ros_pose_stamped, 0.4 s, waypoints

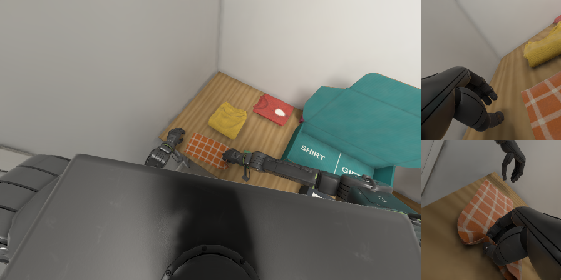R 327 -43 810, 5 13 -99, 37 92 14, 0, tips 14 38 101, 17 50 104, 4 51 104, -11 49 102, -24 51 92. L 405 217 852, 47 -12 -88, -88 3 -47, 19, tips 13 -23 104, 17 -55 105, 4 -55 105, -10 -55 102, -23 -58 92. Base. Camera 110 10 1538, 40 7 -91, 18 -98 0
right_pose: {position: {x: 0.3274, y: -0.0430, z: 0.8101}, orientation: {x: 0.189, y: 0.979, z: 0.071, w: 0.012}}
right_gripper: {position: 0.0001}
right_thumb: {thumb_x: 0.0139, thumb_y: 0.0379, thumb_z: 0.1006}
right_index: {index_x: 0.0173, index_y: 0.0500, index_z: 0.1038}
right_middle: {middle_x: 0.0035, middle_y: 0.0512, middle_z: 0.1038}
right_ring: {ring_x: -0.0109, ring_y: 0.0492, ring_z: 0.1024}
right_little: {little_x: -0.0236, little_y: 0.0510, little_z: 0.0916}
left_pose: {position: {x: 0.4055, y: 0.2168, z: 0.8519}, orientation: {x: -0.662, y: 0.707, z: -0.211, w: 0.132}}
left_gripper: {position: 0.0195}
left_thumb: {thumb_x: 0.0126, thumb_y: -0.0231, thumb_z: 0.1040}
left_index: {index_x: 0.0174, index_y: -0.0550, index_z: 0.1049}
left_middle: {middle_x: 0.0036, middle_y: -0.0554, middle_z: 0.1052}
left_ring: {ring_x: -0.0104, ring_y: -0.0555, ring_z: 0.1022}
left_little: {little_x: -0.0235, little_y: -0.0576, little_z: 0.0922}
base: {forward: 0.0000, left: 0.0000, turn_left: 0.000}

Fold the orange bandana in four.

right_pose: {position: {x: 0.3289, y: -0.0393, z: 0.8087}, orientation: {x: 0.189, y: 0.979, z: 0.074, w: 0.014}}
right_gripper: {position: 0.0000}
right_thumb: {thumb_x: 0.0149, thumb_y: 0.0464, thumb_z: 0.0971}
right_index: {index_x: 0.0168, index_y: 0.0425, index_z: 0.1018}
right_middle: {middle_x: 0.0035, middle_y: 0.0471, middle_z: 0.1029}
right_ring: {ring_x: -0.0109, ring_y: 0.0483, ring_z: 0.1024}
right_little: {little_x: -0.0236, little_y: 0.0498, little_z: 0.0916}
left_pose: {position: {x: 0.4058, y: 0.2173, z: 0.8515}, orientation: {x: -0.663, y: 0.706, z: -0.212, w: 0.134}}
left_gripper: {position: 0.0196}
left_thumb: {thumb_x: 0.0127, thumb_y: -0.0229, thumb_z: 0.1040}
left_index: {index_x: 0.0174, index_y: -0.0543, index_z: 0.1048}
left_middle: {middle_x: 0.0030, middle_y: -0.0550, middle_z: 0.1052}
left_ring: {ring_x: -0.0103, ring_y: -0.0553, ring_z: 0.1021}
base: {forward: 0.0007, left: -0.0004, turn_left: 0.001}
